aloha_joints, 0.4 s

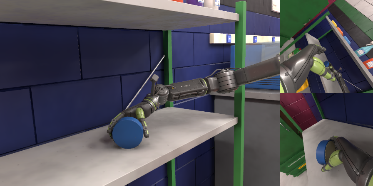R joints 54 56 -54 62 -59 35 -167, 649 -362 902, 28 81 -52, 94 -33 -1, 96, tips 1 0 124, 21 120 115, 2 112 123, -19 104 120, -30 117 93. L joints 22 16 -4 144 49 -67 94, 404 57 1138, 16 -99 6, -99 -16 3, 96, tips 15 12 123, 21 -106 124, 4 -106 125, -13 -107 122, -28 -104 102. Torso joints 365. Camera 853 382 1151, -30 -94 -15, -95 31 -5
[0.386, 0.286, -0.062, 2.512, 0.849, -1.164, 1.639, 1.00, 0.015, 0.012, 0.123, 0.021, -0.106, 0.124, 0.004, -0.106, 0.125, -0.013, -0.107, 0.122, -0.028, -0.104, 0.102, 0.946, 0.983, -0.937, 1.088, -1.036, 0.605, -2.918, 1.00, 0.001, 0.000, 0.124, 0.021, 0.120, 0.115, 0.002, 0.112, 0.123, -0.019, 0.104, 0.120, -0.030, 0.117, 0.093, 0.365]

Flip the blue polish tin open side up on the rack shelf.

[0.385, 0.287, -0.060, 2.513, 0.850, -1.164, 1.640, 1.00, 0.015, 0.012, 0.123, 0.021, -0.106, 0.124, 0.004, -0.106, 0.125, -0.013, -0.107, 0.122, -0.028, -0.104, 0.102, 1.148, 0.995, -1.122, 1.122, -1.334, 0.673, -2.726, 0.90, -0.001, 0.019, 0.126, 0.021, 0.119, 0.116, 0.004, 0.097, 0.125, -0.019, 0.091, 0.122, -0.028, 0.117, 0.092, 0.365]
